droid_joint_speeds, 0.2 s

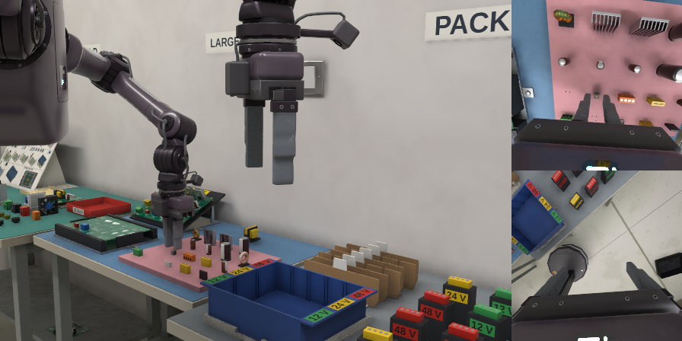R joints -3 126 -1 114 -70 31 120, 388 -424 322, 0 0 -100, 0 -100 0, 110. L joints 71 65 -107 114 -61 -21 -12, 344 273 30, 0 0 -100, 55 -84 0, 23. Torso joints 807. Base. Camera 230 -999 409, 24 96 -16, 97 -24 0

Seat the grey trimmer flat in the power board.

[0.00, 0.00, 0.00, 0.00, 0.00, 0.00, 0.00, 0.00, -0.05, -0.02, -0.02, -0.05, 0.07, -0.02, -0.04, 0.80, 0.000, 0.000, 0.000, 0.00]
